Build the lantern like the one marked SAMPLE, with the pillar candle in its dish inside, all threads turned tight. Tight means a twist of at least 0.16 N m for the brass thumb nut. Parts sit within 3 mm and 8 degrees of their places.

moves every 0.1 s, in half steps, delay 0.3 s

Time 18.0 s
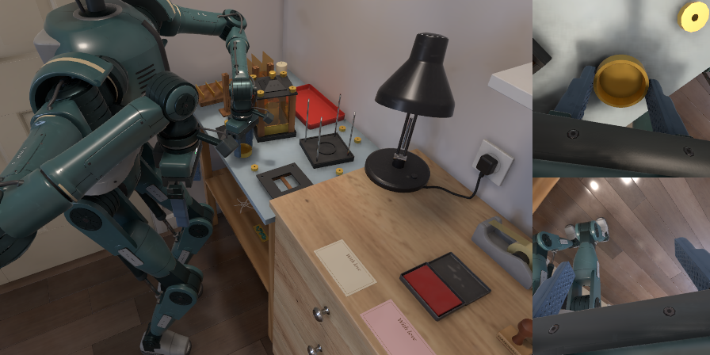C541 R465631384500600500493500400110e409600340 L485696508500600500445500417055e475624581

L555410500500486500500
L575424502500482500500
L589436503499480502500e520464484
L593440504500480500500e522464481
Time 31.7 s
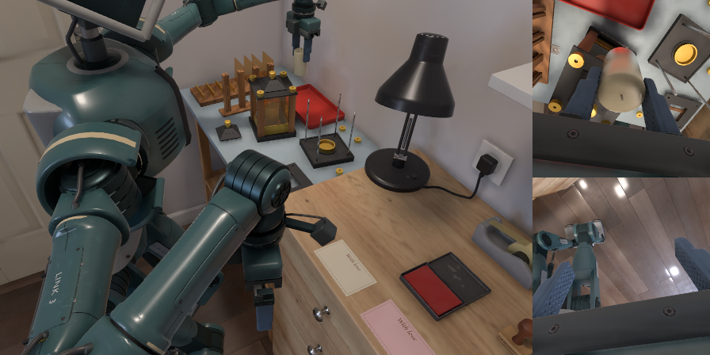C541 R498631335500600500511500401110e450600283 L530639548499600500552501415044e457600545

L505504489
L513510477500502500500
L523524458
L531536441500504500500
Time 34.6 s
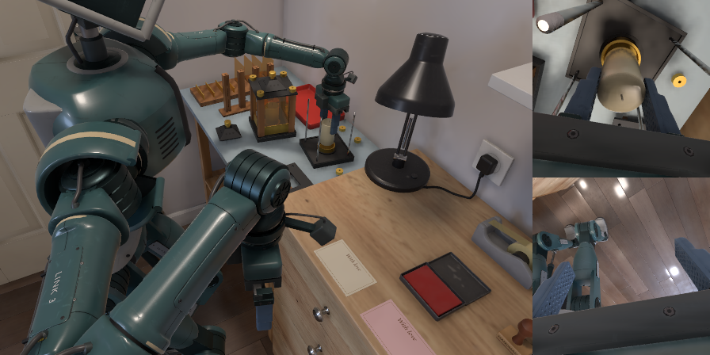C541 R497631336500600500511500401110e450600283 L550680510500600500545500411044e479616530

L500510500
L500508500
L500508500
hold
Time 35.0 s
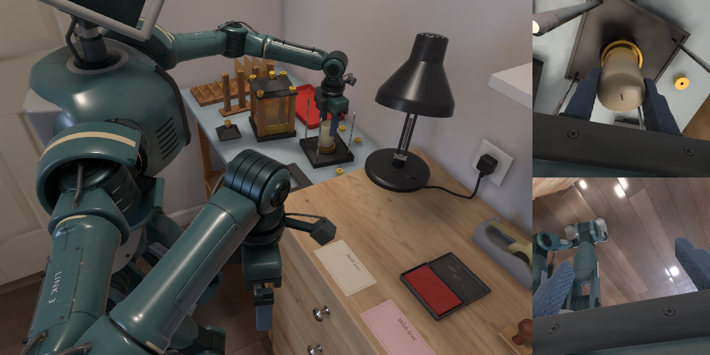C541 R497631336500600500511500401110e450600283 L550682510499600500545500411044e479617530

L498504499
hold
hold
L498504499
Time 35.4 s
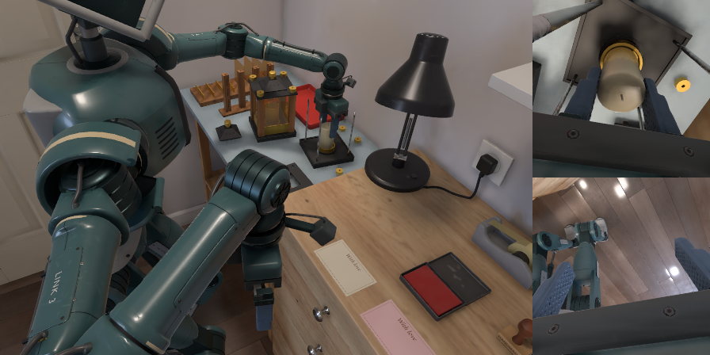C541 R497631336500600500511500401110e450600283 L550683510500600500545500411044e478617529

L500510500
hold
L500504500
hold
hold
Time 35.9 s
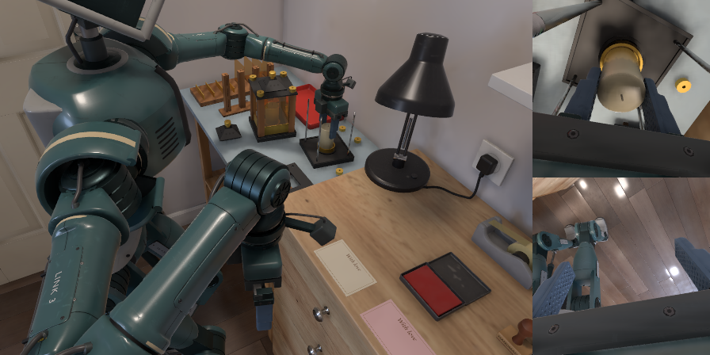C541 R497631336500600500511500401110e450600283 L550684510500600500545500411044e479618529

L498500499500500500512
hold
hold
hold
hold
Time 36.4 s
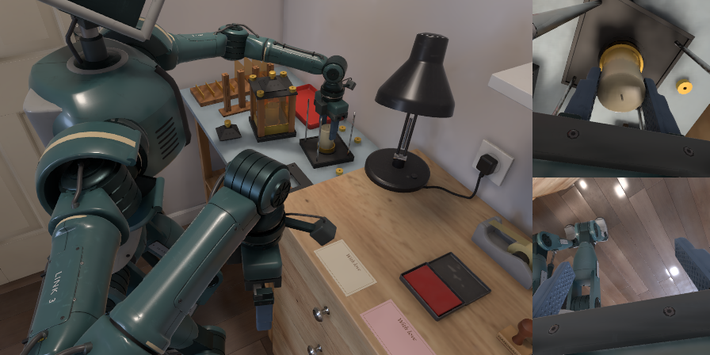C541 R497631336500600500511500401110e450600283 L550685510500600500545500411052e478618529

hold
L502488501
L502472501
L501448503
L502428504501500498474
L509414515503496495500e494460513
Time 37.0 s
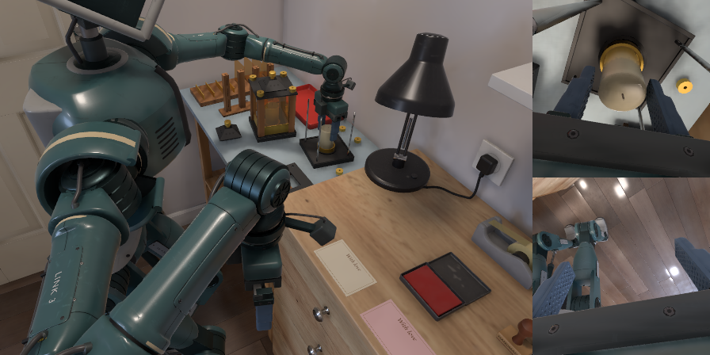C541 R497631336500600500511500401110e450600283 L550683510500600500545500411056e478617529

L517408525503490492500e498456511
L520414532504488491500
L518424531504490493500
L514444523503492495500
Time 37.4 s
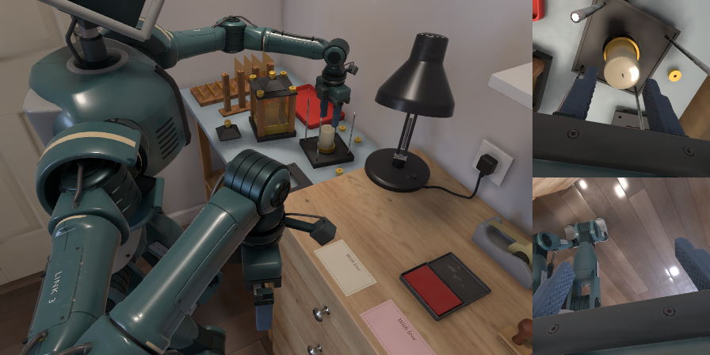C541 R497631336500600500511500401110e450600283 L551668512502600502547500411041e478610532

L510466514502494497500
L506486506
L502496501501500498500
L500500500
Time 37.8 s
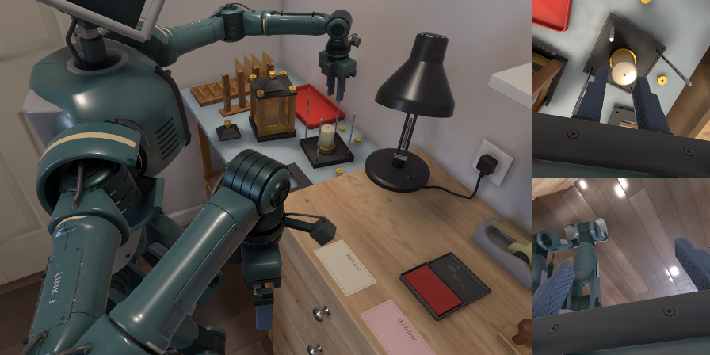C541 R497631336500600500511500401110e450600283 L555653517507600504553500415030e478605532

hold
hold
hold
B500502498
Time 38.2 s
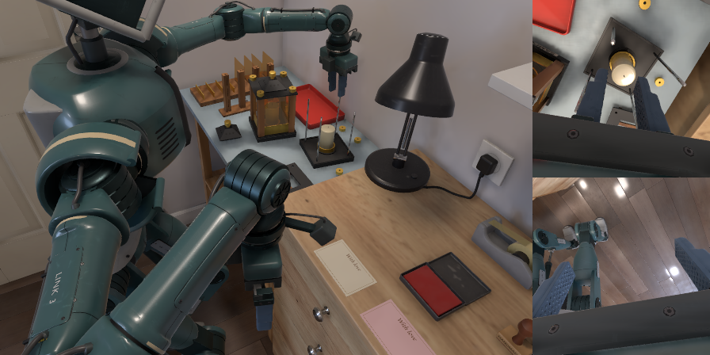C541 R497631336500600500511500401110e450600283 L555652518508600505553500415030e478605532

B501508492
B502516484
B504523476
B505529470
B505532467
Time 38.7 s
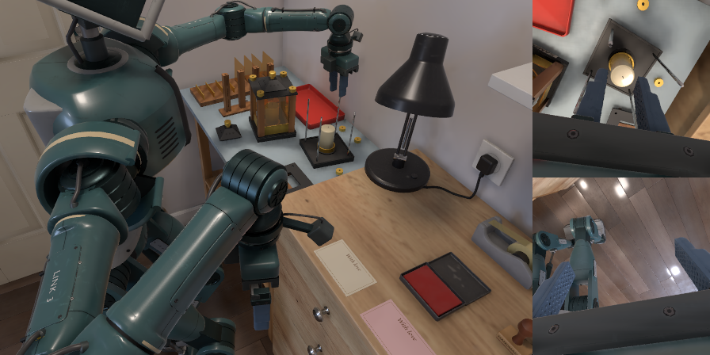C541 R496631337500600500508500400110e447600285 L557652518508600505551500414030e480605534

B505532466
B505529469
B504525474
B503518481
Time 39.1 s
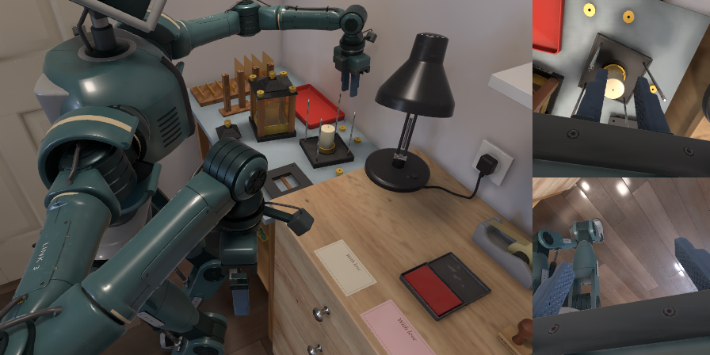C541 R489631343500600500499500400110e436600296 L567652518508600504543500410030e492605541

B502510489
hold
hold
hold
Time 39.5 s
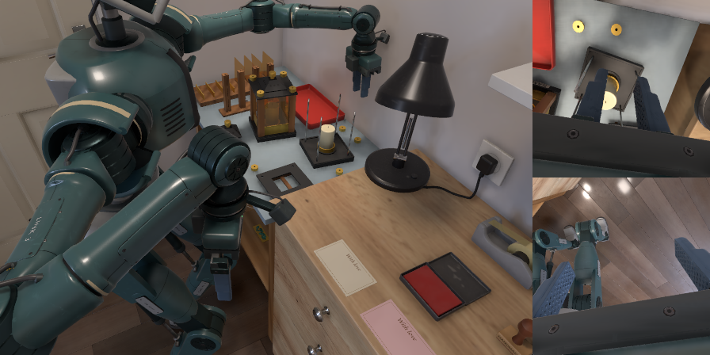C541 R485631348500600500493500400110e429600304 L573652517509600503538500407030e500605545

hold
hold
hold
L503508502501498498500
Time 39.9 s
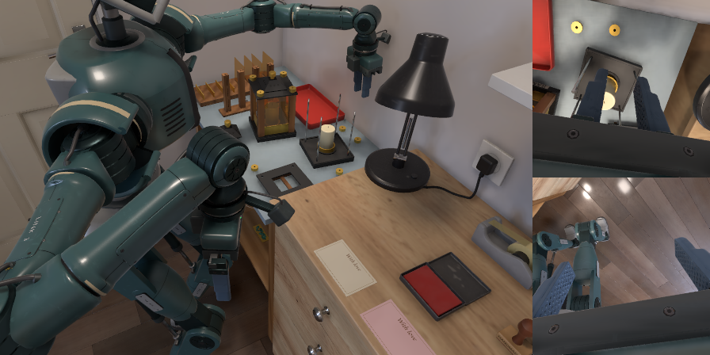C541 R485631347500600500493500400110e429600304 L573652517509600503538500407030e500605544

L507520507501496498500
L513542516503494495500
L519558522503490492500
L522566524504488491500
L521564523504490491500
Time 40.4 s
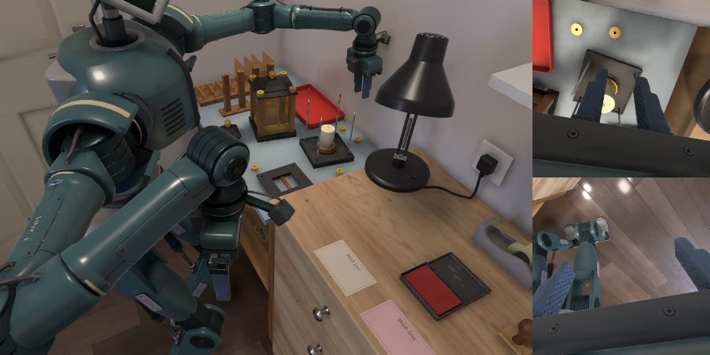C541 R485631347500600500493500400110e429600304 L575655518510599504539500408030e500607544

L515550517504492493500
L510530511
L505512503501498498500
L502504501
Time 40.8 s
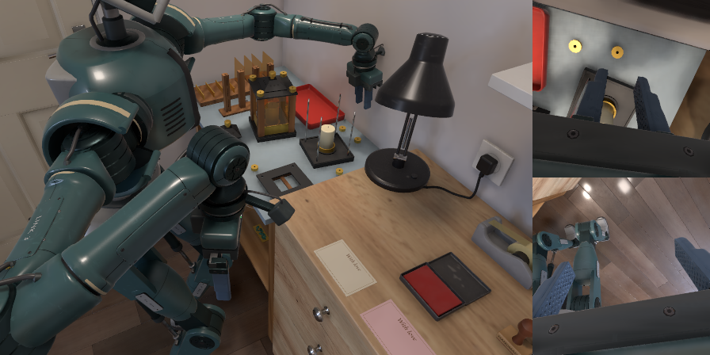C541 R485631348500600500493500400110e429600304 L579668523515599508546500411030e500612544

hold
L500500500
hold
L498510499
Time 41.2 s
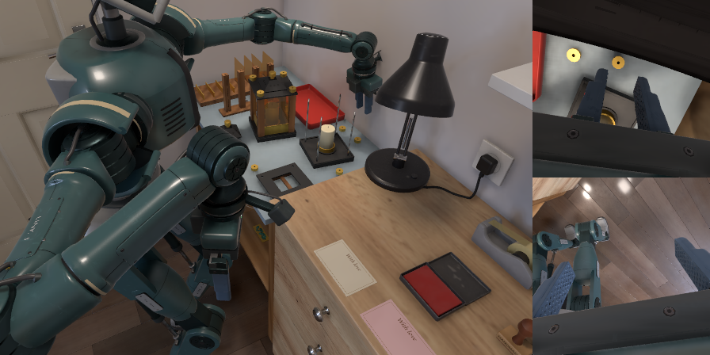C541 R485631348500600500493500400110e429600304 L580671524516598509547500412030e500613543

L498522499
L498538499498500499500
L500548500
L500554500
L501556498e504516491
L500556500
